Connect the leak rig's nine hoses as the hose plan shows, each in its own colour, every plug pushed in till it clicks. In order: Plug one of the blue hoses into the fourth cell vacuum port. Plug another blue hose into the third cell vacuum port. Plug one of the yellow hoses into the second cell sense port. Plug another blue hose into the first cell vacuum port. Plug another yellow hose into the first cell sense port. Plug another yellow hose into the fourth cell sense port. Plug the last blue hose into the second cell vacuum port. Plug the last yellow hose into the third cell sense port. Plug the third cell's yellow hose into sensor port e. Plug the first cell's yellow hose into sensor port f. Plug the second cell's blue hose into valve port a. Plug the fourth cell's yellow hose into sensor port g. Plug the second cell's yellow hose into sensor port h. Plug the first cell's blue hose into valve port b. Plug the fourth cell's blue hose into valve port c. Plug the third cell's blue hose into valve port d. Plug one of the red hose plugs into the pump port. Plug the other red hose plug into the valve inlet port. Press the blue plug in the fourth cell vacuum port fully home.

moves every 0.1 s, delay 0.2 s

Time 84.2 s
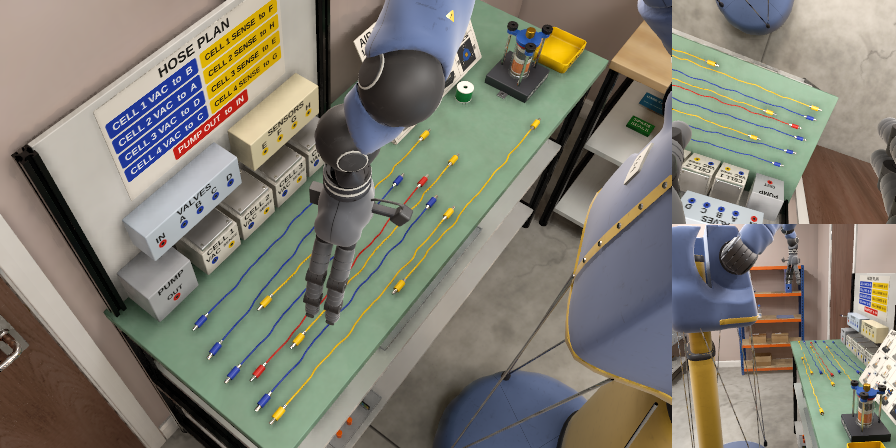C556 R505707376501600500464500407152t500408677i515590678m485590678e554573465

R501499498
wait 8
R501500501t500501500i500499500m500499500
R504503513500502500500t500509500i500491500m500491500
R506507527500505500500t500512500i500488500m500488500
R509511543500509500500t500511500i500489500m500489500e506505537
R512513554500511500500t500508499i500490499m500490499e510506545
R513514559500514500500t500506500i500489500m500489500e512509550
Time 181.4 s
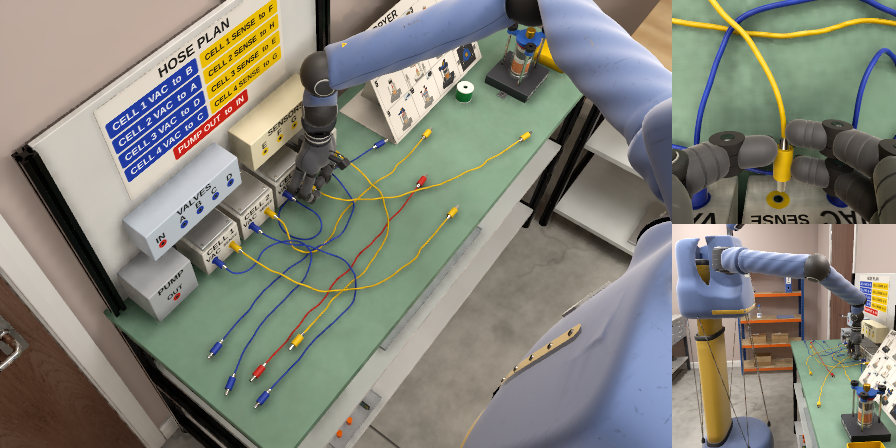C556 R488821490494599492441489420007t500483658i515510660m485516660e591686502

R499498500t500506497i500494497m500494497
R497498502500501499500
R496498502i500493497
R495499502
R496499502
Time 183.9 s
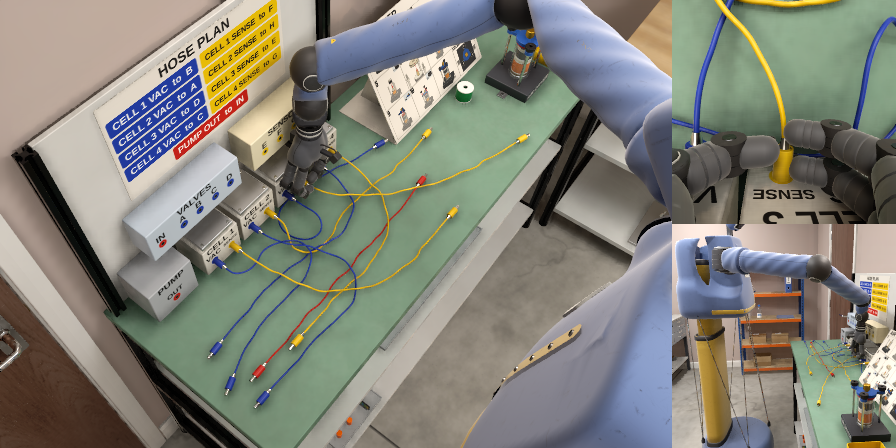C556 R484821494495599491441489420004t500485658i515509661m485515660e586687501

R511476490i500510500m500505500e508485504
R526473484500503499500i500505501m500503500e523484508
R541477482500506499500t500499500e539490511
R555487493500511499500i500499500e552498512
R560493508500516499500e559500510
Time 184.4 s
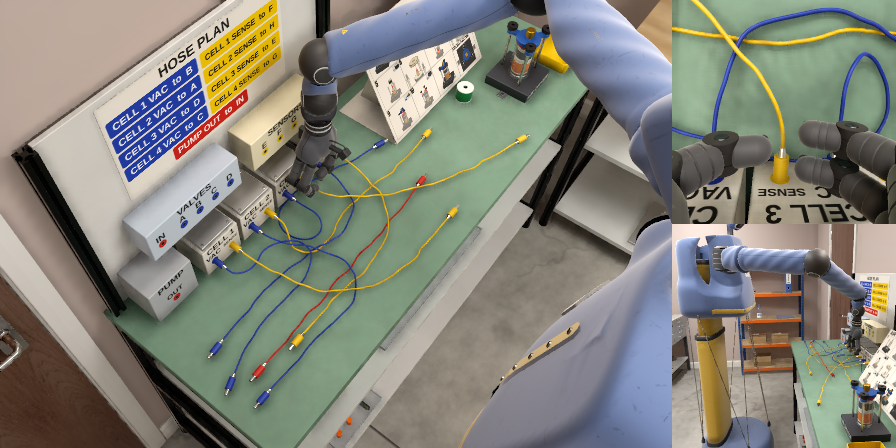C556 R492812490495600491438490422018t500479659i515520660m485520660e593681503

R561498517500520499500e561501508
R562500521500522499500e562502505
R561501522500523498500e560505502
R560497523501525498500e558500499
R560500521501527498500e557501496
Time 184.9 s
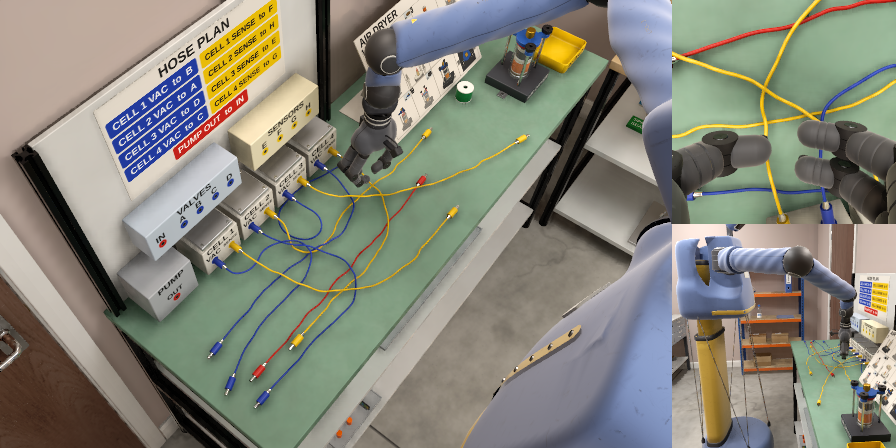C556 R524810497494600494416492447018t500479659i515519660m485520660e625680508

R560499523501528499500e558501493
R560501523500528498500e555502491
R559500523500528498500e549502490
R558499523501528498500e550499488
R560499523501528498500e549499486
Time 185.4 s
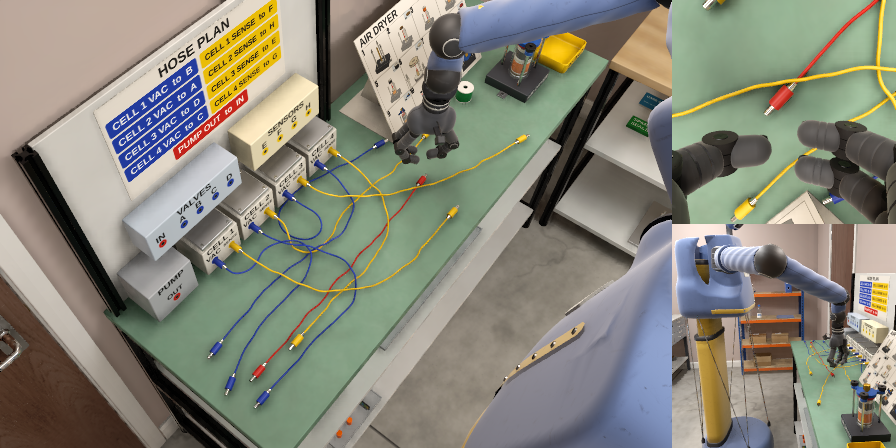C556 R557811510494600498400494495018t500479659i515519660m485520660e657680505

R559499522500527498500e545499485
R559500522500527498500e542500484
R559499523500525498500e538500484
R559499523500523498500e537499483
R557500522500520499500e533498484
